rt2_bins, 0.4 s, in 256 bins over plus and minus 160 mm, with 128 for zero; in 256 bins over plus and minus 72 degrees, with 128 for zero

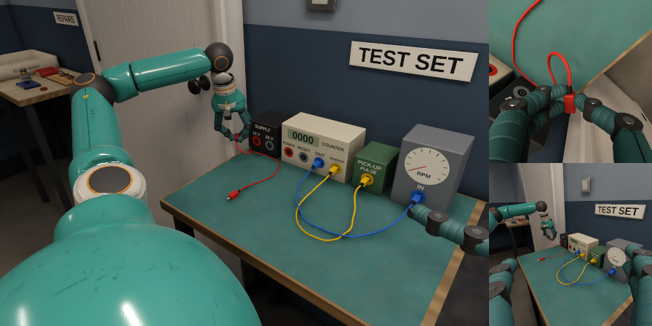R 384 -174 284, 40 91 -7, 92 -40 3, 126, tips 0 -75 146, 12 74 147, -12 74 147. L 503 465 93, 20 7 -98, -76 65 -11, 7, tips 0 12 144, 12 -12 146, -12 -13 146. Base. Camera 16 -255 514, 50 70 -51, 80 -60 -5

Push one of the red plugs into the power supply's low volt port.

0 128 128 128 128 128 128 0 128 128 128 128 128 128 128 128 128 148 133 118 123 137 80 255 128 128 128 128 127 128 128 127 128 128 128 128
